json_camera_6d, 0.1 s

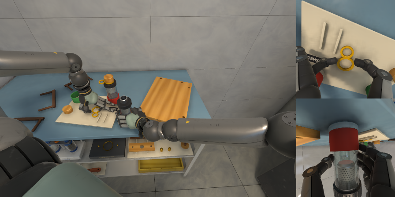R -112 74 667, -56 -19 80, -79 42 -45, 54, tips 0 -37 144, 23 39 146, 0 35 147, -23 33 146. L -300 74 741, 4 72 69, -99 14 -8, 38, tips 0 29 129, 23 -101 131, 0 -27 131, -23 -103 129. Base. Camera 1384, 0 -73 -68
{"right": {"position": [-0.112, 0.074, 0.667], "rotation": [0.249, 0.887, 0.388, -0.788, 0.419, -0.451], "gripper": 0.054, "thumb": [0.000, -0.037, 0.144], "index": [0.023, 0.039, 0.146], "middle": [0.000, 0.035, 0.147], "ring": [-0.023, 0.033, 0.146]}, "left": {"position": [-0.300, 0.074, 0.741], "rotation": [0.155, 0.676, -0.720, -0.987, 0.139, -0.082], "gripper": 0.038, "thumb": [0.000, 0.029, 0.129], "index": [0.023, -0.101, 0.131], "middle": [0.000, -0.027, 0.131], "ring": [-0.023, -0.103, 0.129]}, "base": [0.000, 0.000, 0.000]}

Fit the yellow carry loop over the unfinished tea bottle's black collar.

{"right": {"position": [-0.112, 0.074, 0.667], "rotation": [0.248, 0.887, 0.390, -0.788, 0.419, -0.451], "gripper": 0.040, "thumb": [0.000, -0.005, 0.135], "index": [0.023, 0.024, 0.144], "middle": [0.000, 0.014, 0.141], "ring": [-0.023, 0.013, 0.141]}, "left": {"position": [-0.302, 0.077, 0.745], "rotation": [0.155, 0.676, -0.721, -0.987, 0.138, -0.082], "gripper": 0.038, "thumb": [0.000, 0.029, 0.130], "index": [0.023, -0.102, 0.129], "middle": [0.000, -0.027, 0.131], "ring": [-0.023, -0.102, 0.129]}, "base": [0.000, 0.000, -0.001]}
